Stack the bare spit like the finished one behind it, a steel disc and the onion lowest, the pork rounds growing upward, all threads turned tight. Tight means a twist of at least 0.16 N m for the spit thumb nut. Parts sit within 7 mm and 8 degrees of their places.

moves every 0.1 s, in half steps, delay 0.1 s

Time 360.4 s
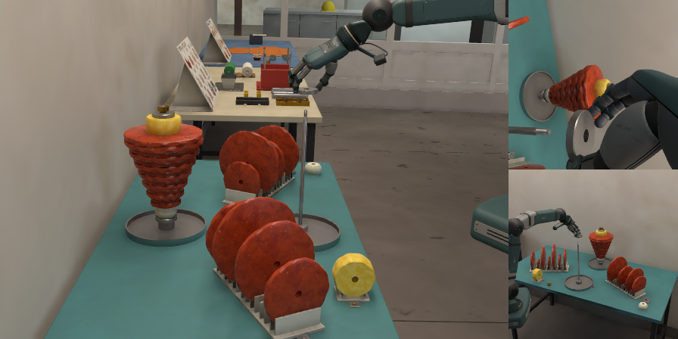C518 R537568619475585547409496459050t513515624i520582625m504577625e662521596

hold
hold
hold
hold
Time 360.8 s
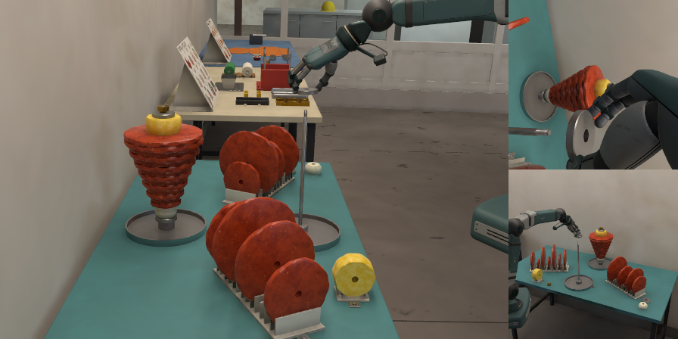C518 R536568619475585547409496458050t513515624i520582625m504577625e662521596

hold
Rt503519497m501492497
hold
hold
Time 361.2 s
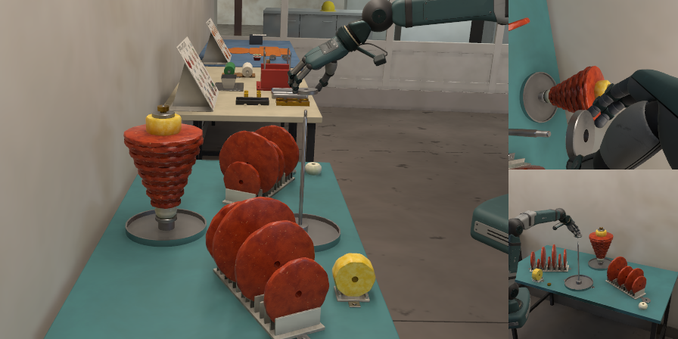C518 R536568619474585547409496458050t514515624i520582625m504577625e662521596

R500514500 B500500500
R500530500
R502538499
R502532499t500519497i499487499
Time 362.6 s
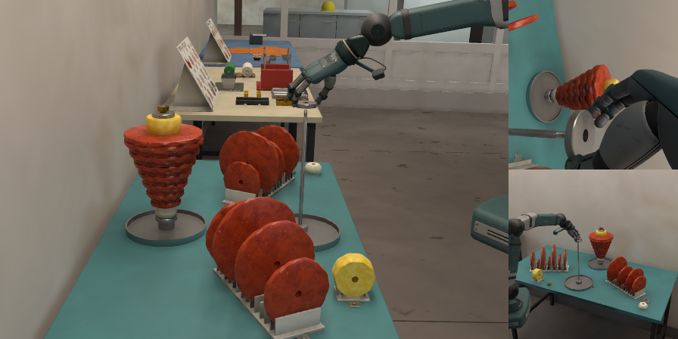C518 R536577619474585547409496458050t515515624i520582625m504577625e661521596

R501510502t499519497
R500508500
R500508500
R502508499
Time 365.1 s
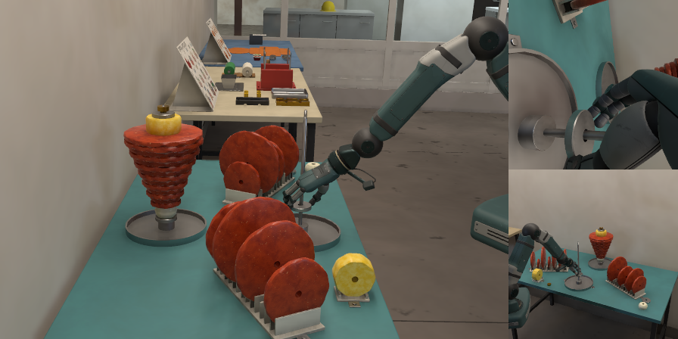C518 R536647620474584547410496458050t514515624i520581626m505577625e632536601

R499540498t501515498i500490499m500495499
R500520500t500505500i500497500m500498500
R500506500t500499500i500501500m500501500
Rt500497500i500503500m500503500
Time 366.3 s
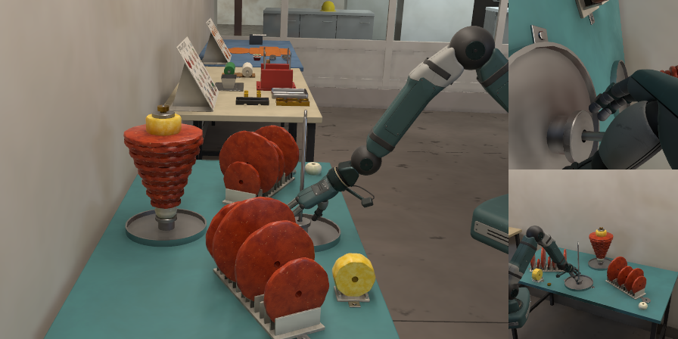C518 R536655619474584547410496457071t515504625i521590626m504589625e627540601

R528438452494496502500t500496500
R526418456494498502500
R514394471496498501500
R507376488
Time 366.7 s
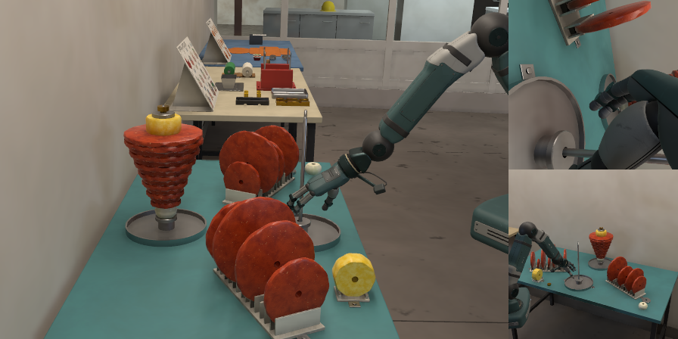C518 R541642610472586543410493456079t515500625i521594626m504594625e637532598

R501366497
R500366500
R500368500
R498368501
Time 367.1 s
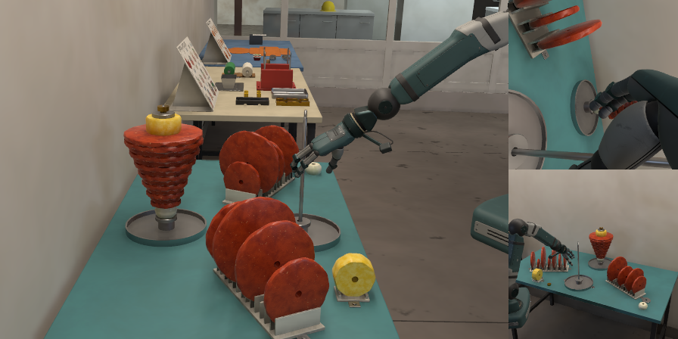C518 R542615610472586543411493456080t515499625i521594626m504594625e653524595

R498366501
R499366503
R502368506499502498500
R501372516497506499500
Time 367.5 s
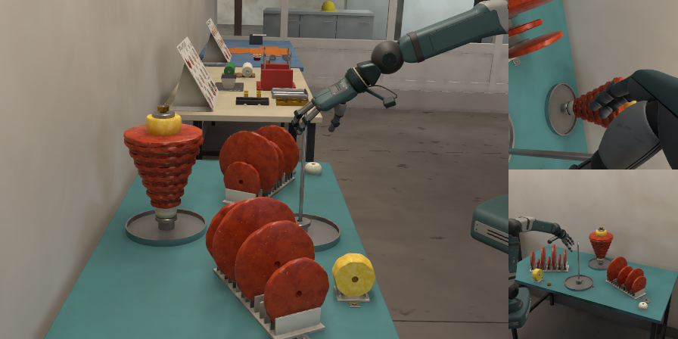C518 R542588610472586543411493456080t515499625i521594626m504594625e665520594

R504396545491518501500
R507430579482532502500
R508488605478542503500
R508536617476546504500
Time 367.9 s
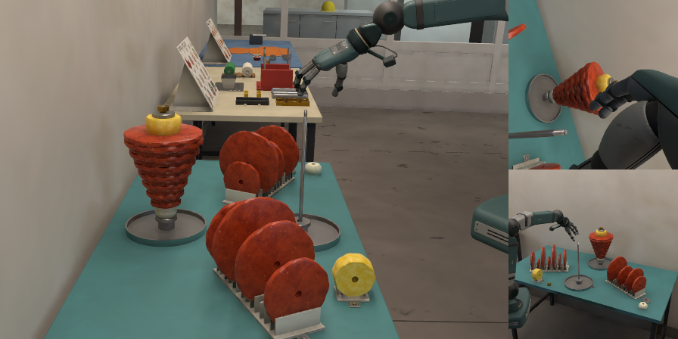C518 R543569620478589539405489471080t515499625i521594626m504594625e668519595

R511562622474548505500
R513568621476548507500i500501500
R513570621476546507500i500500499
R514572623477546508500
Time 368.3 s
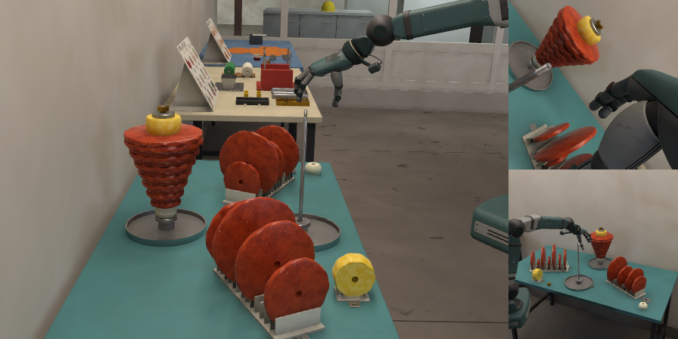C518 R545581643486595528401484506080t515499625i521594626m504594625e664521599

R514572623478546510500
R516572622478544510500
R516572622478544510500
R517572623479544512500i500500501
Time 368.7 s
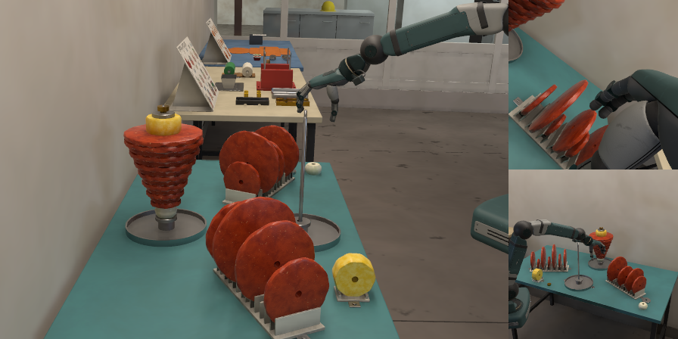C518 R548595666488598516410482539080t515499625i522594625m504594625e657524607

R517572623480544513500
R516574622480542513500
R518574620480542513500
R518574620481542515500
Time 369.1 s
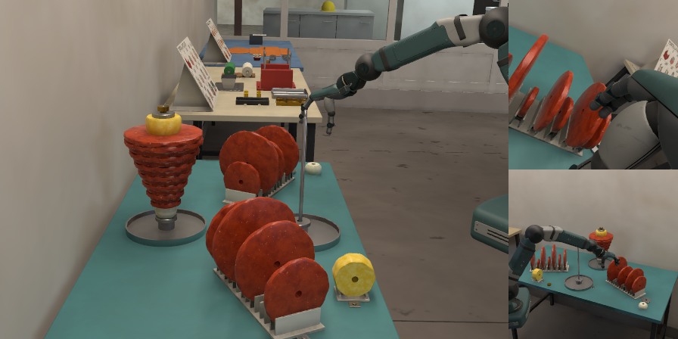C518 R550612692481598504430484570080t515499625i521594626m504594625e647532622

R519572619482540517500
R518572618482540517500i500501500
R518574618482540517500t500504500i500498500m500498500
R519576619482540517500t500499500i500501500m499500500
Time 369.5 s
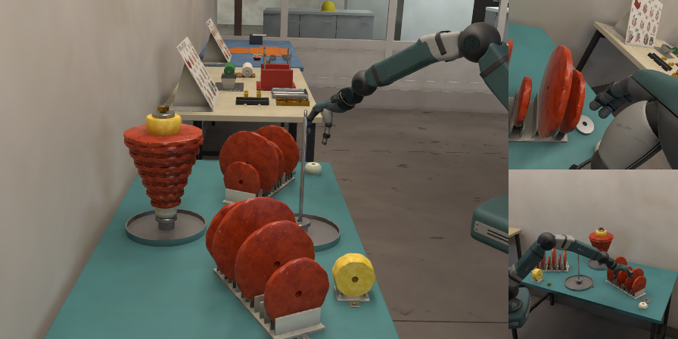C518 R553624713472596498452488587080t515499625i521594626m504594625e642540632

R519574619485538517500t500504500i500498500m500498500
R518572618485538517500t500499500i500500499m500501500
R519574615485536517500
R518574606487534516500i500501500m500501500
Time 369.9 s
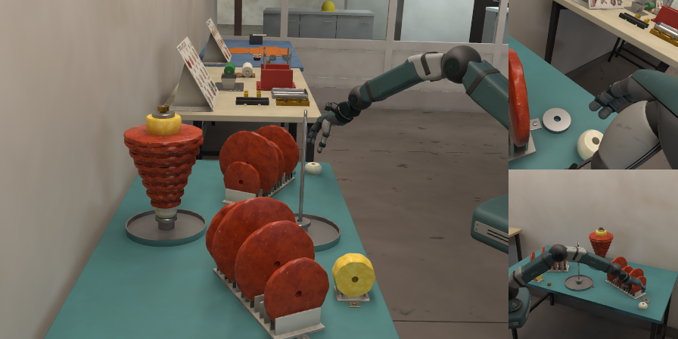C518 R556638736461592495478496597077t515501625i521593625m504593625e638556647

R514570575492524513500
R508560541496512508500
R503536515501504504500
hold
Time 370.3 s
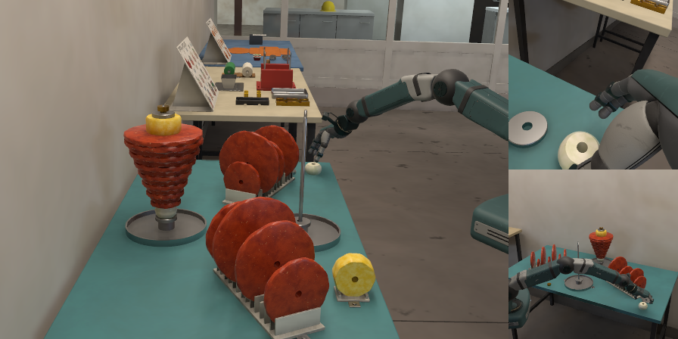C518 R557651749454589496492501600079t515500625i521594626m504594625e636573656

hold
R502500499500500500500
R500504500
R500514500t500504500i500498500m500498500
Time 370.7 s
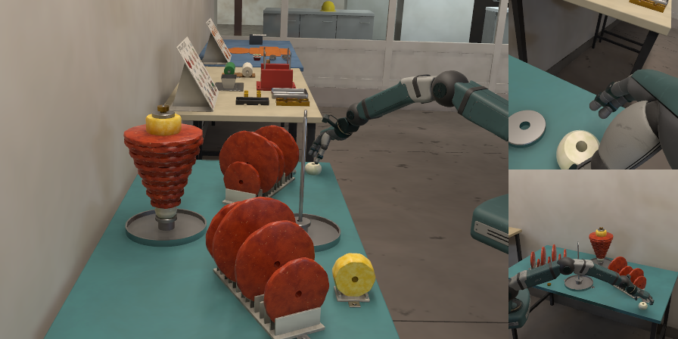C518 R557652749453588496492500600079t515500625i521594626m504594625e636574657

R500528500t500503500i500496500m500496500
R500532500t500504500i500498500m500498500
R500530500t500503500i500497500m500496500
R500524500t500503500i500499500m500499500
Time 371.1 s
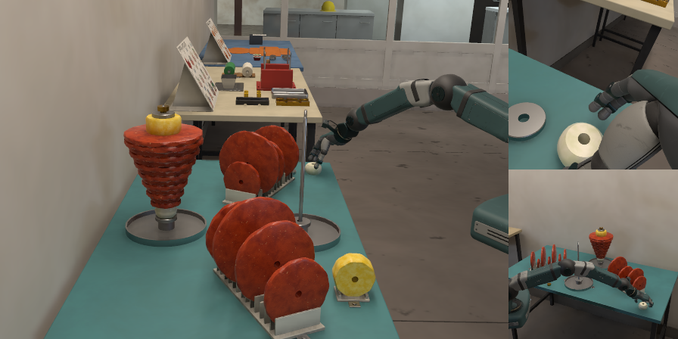C518 R557657749453588496492500600073t515504625i521591626m504591625e636576657

R502522499t500508500i500495500m500497500
R500512500t500501500i500499500m500499500
Rt500507500i500495500m500496500
R500500500t500497500i499500500m500499500
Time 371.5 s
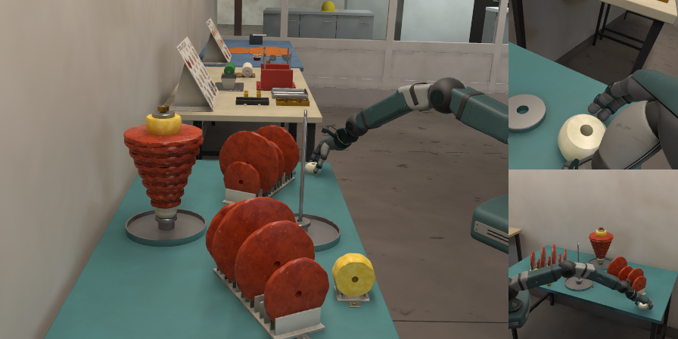C518 R557660749453588496492500600065t515508625i521588626m504589625e635579658

Rt500503500i500496500m500495500
Rt500503500i500496500m500495500
Rt500503500
Rt500503500i500496500m500495500
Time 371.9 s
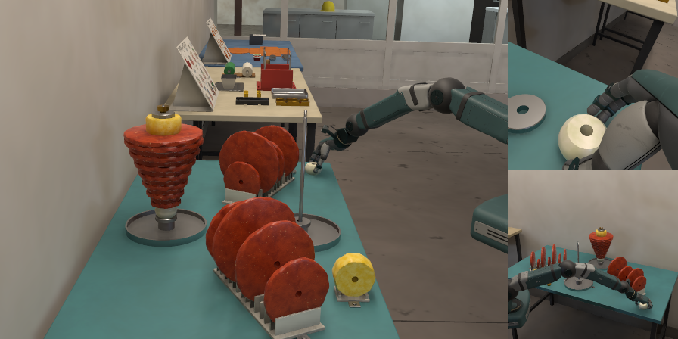C518 R557660749453588496492500600058t515511625i521584626m504583625e635579658

Rt500504500i500495500m500495500
Rt500499500m500495500
Rt500502500i500499500m500499500
Rt500509499i500497499m500499499
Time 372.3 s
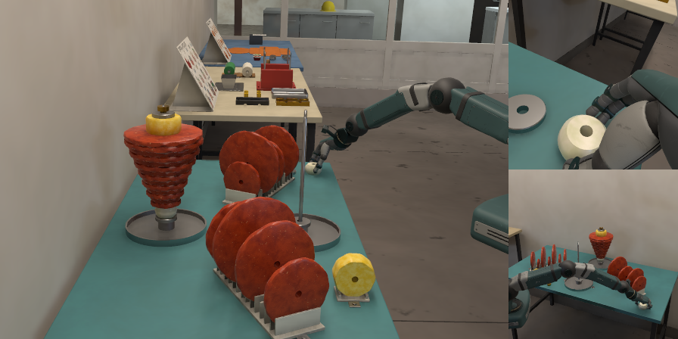C518 R557660749453588496492500600055t515510625i521580626m504579626e635579658

Rt501516498i500493499m500498499
Rt501517498i500491499m500496499
Rt501516498i499489499m500493499
Rt501516498i499488499m500492499
hold
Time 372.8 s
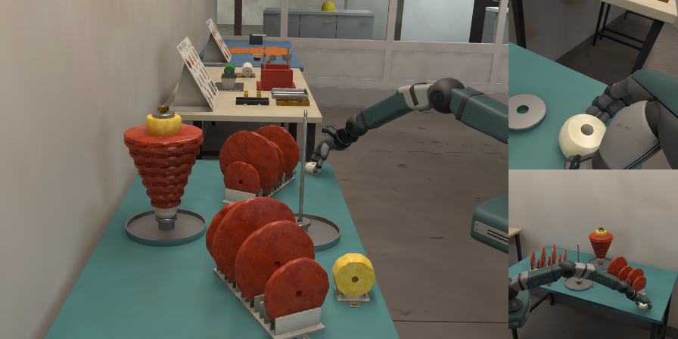C518 R557661749453588496492500600050t515515624i521580625m504579625e635579658

hold
hold
R500474500
R501444497
R498410482500498500500
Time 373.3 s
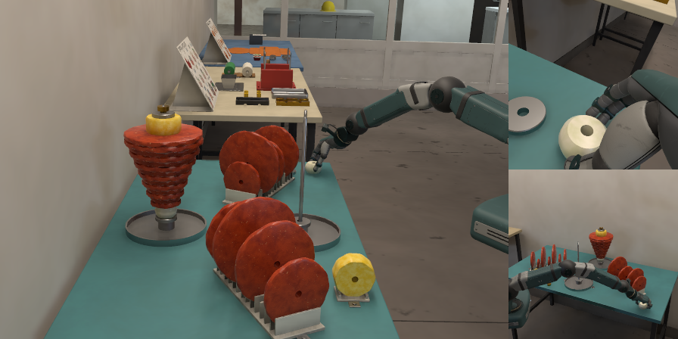C518 R557657749453588496492500600050t515514624i521579625m504578625e635578658

R495396463500496500500
R488400436500492500500
R485416412499490498500
R482428397499488498500
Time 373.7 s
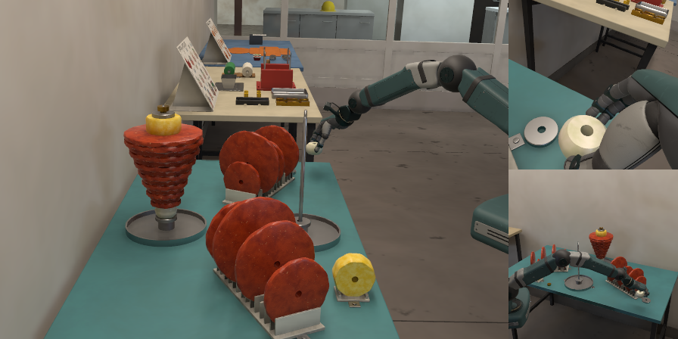C518 R556638740453588495489500599050t515514624i521579625m504578625e638563652

R480432391500486500500
R481434388500486500500
R478436387499486498500
R479436389499486498500
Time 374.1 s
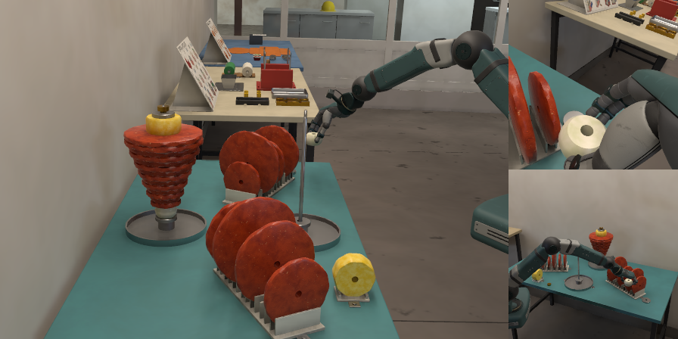C518 R553624718454588491480499598050t515514624i521579625m504578625e641546638

R479436389499484498500
R478434387499484498500
R477436386497484499500
R478436387498484501500
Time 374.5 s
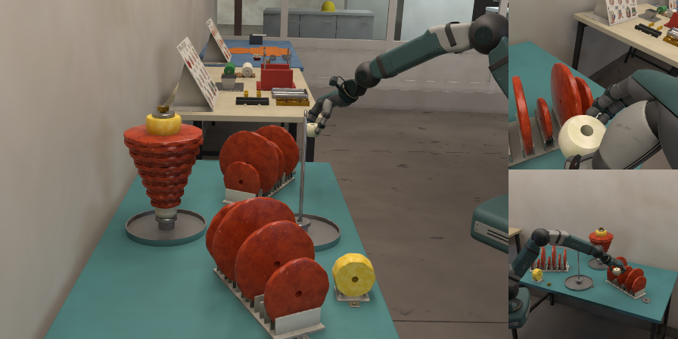C518 R549611696455588486469500595050t515514624i521579625m504578625e646534625

R478436387500482500500
R478434387500482500500
R477434386499482498500
R477434386499480498500
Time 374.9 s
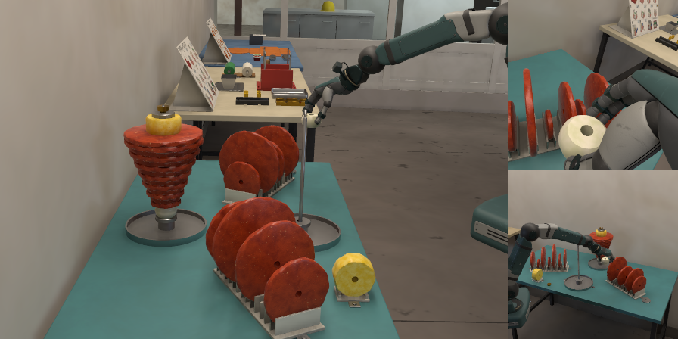C518 R545598674457588481458499591050t515514624i521579625m504578625e652527614

R478436387500480500500
R478436387500480500500
R480436386498480501500
R479434385497480499500
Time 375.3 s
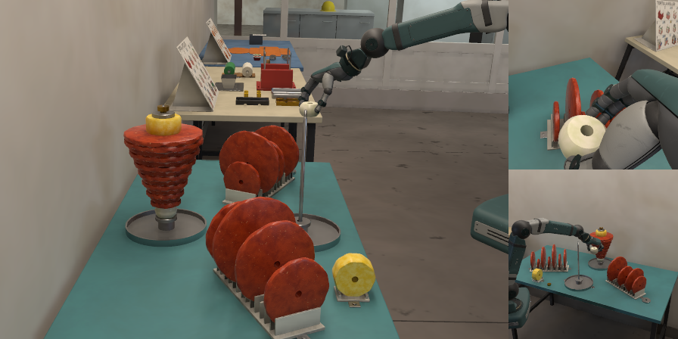C518 R541584649461588475445499583050t515514624i521579625m504578625e659522604

R480434386499480498500t500516498i500490499
R479436389500478500500
R479444396500480500500
R484476422498486501500
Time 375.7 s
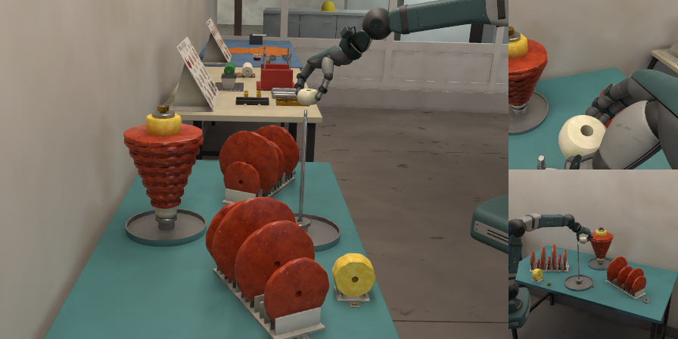C518 R538572629465589470434500576050t515514624i521579625m504578625e662521600

R491508453498492501500
R496518479
hold
hold
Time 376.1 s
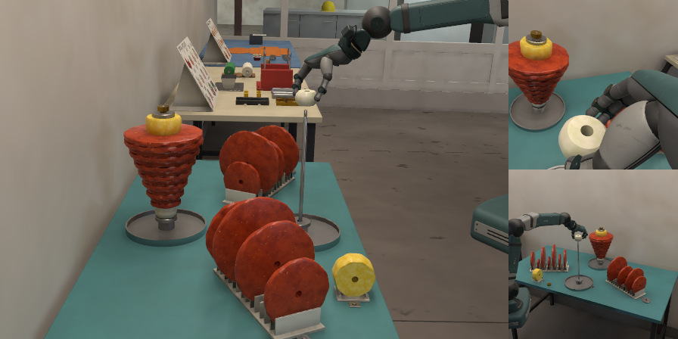C518 R536572621466588468431500572050t515514624i521579625m504578625e662521598

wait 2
R500504500502498499500
R500508500
R499510498502496499500
R499510498
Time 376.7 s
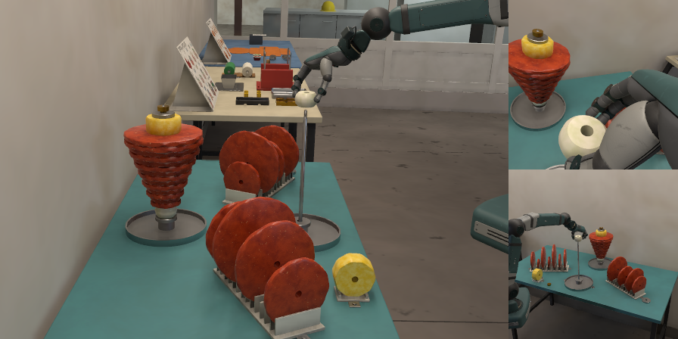C518 R536573621467589468430500571050t515514624i521579625m504578625e662521598

R500510500503498501500
R500510500
R500508500
R500508500
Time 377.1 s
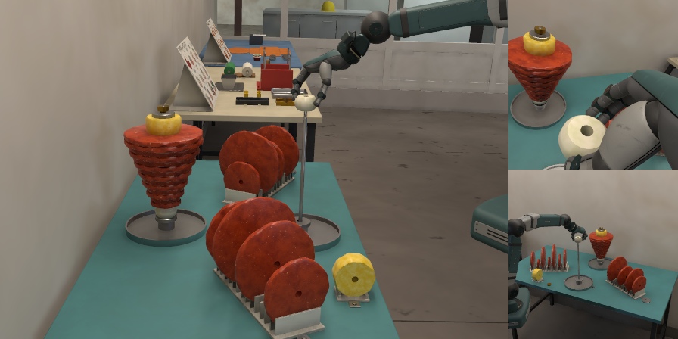C518 R536576621467589469429499570050t515514624i521579625m504578625e661521598

R500510500
R501510502
hold
R500502500
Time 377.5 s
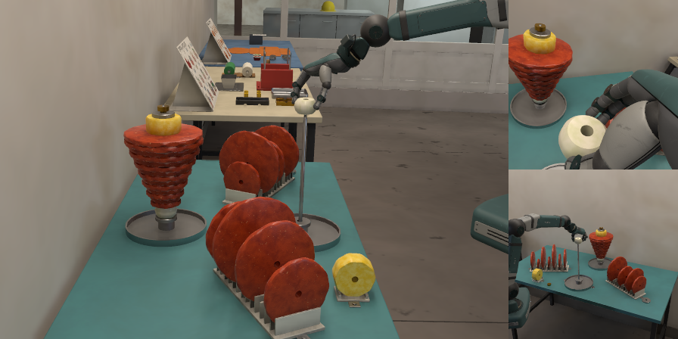C518 R536578621467589469429499570050t515514624i521579625m504578625e661521598

hold
hold
R500520500
R501544502
R500576500
